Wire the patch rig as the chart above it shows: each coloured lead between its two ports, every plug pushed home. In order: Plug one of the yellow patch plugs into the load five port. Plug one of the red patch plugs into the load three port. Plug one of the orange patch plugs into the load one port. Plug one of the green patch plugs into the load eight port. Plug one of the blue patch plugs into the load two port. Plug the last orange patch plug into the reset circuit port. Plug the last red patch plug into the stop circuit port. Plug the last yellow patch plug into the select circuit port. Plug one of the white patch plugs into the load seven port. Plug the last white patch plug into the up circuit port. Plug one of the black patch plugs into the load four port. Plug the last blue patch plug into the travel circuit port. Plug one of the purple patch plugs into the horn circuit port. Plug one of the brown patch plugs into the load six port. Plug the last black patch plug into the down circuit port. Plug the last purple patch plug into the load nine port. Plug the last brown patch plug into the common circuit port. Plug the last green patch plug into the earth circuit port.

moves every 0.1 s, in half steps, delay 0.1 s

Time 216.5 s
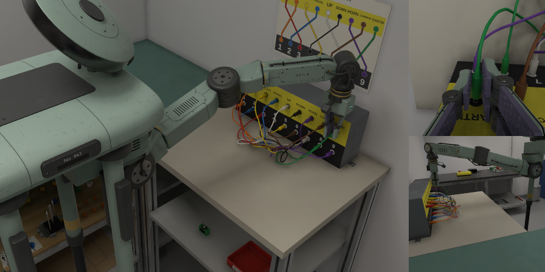C535 R612713561504600504428500570011e521668550

hold
R506500506
R510502509
R513502513
R515502513
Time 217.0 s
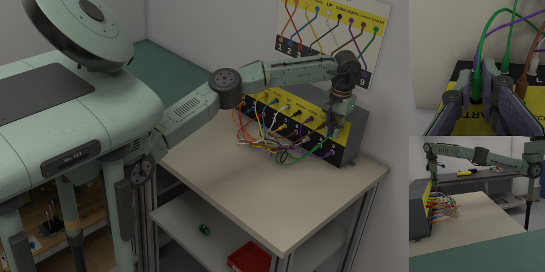C535 R613713562503600503428500570011e523669548

hold
hold
R503502503
R498502499
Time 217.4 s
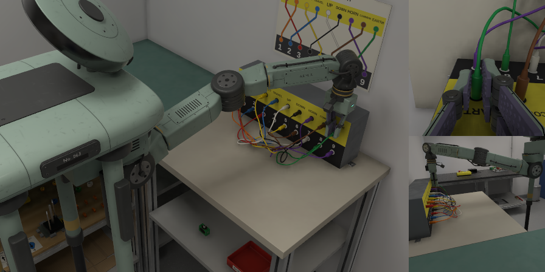C535 R613713562502600503428500570011e525669547

hold
hold
hold
hold
R498502499500500500514
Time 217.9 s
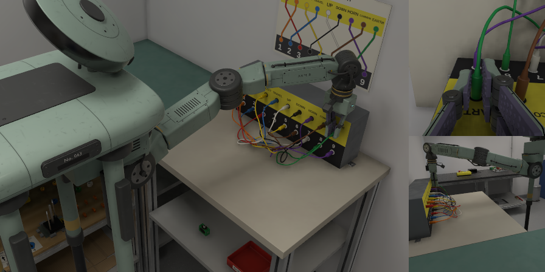C535 R613713562504600504428500570011e523669549

R498502499500500500510
R500500500
hold
R498494499
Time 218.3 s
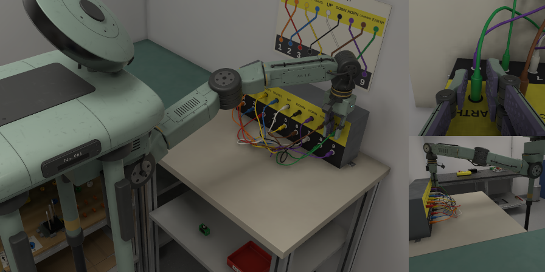C535 R613713562504600504428500570021e523669549

R485474495
R466450495e467464518
R437440513506502494500e422448550
R412446530515502488500e384454576
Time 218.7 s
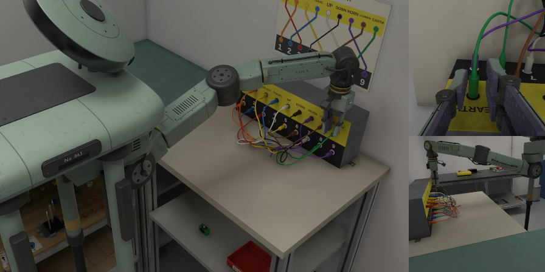C535 R609706562504600504428500570021e515662554

R395450543519502481500e359474588
R392450546522504478540e355496581
R391448548525504477540e359516569
R393448549525504475540e358516554
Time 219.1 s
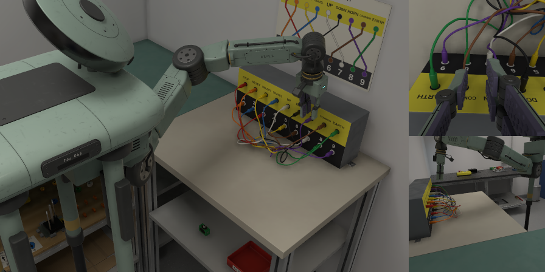C535 R590697569517597517430500571022e492659568

R396450548523504476540e358506535
R394452547522504478540e356502520
R410466538516502482540e383508510
R434484529509500490540e418512505
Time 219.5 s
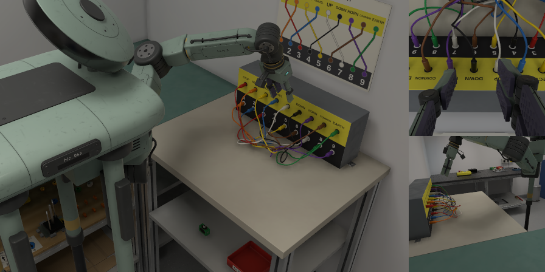C535 R568686579535588533432500573051e462661576

R465494518504500495540e455510502
R487498506500500500540
R500500500500500500540
R500500500500500500533
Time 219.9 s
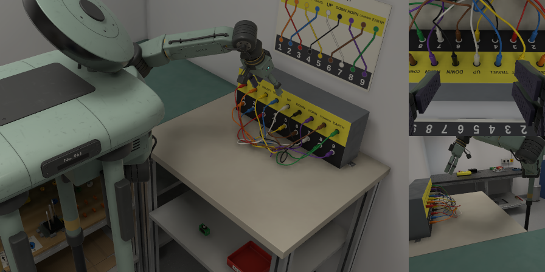C535 R559684583540584536432500574087e451663577

hold
hold
hold
hold
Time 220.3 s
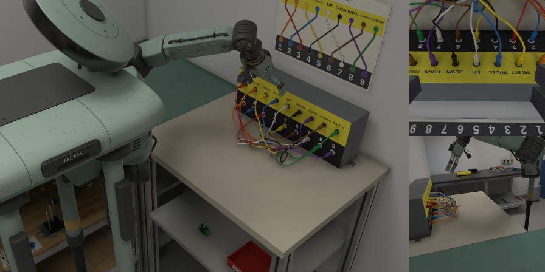C535 R559684583540584536432500574120e451663577

hold
hold
hold
hold
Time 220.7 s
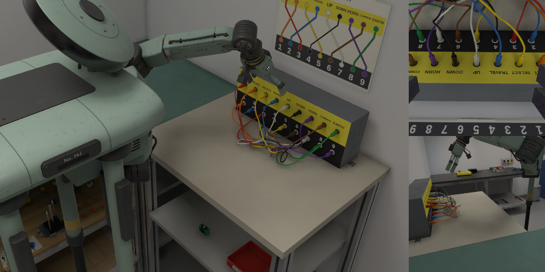C535 R559684583540584536432500574120e451663577

hold
hold
hold
hold
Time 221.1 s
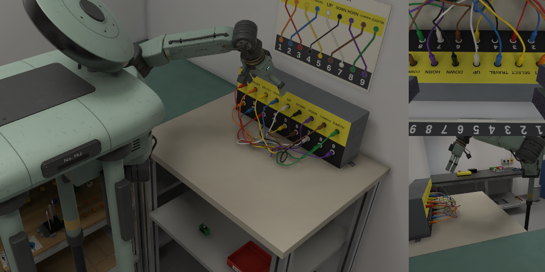C535 R559684583540584536432500574120e451663577

done
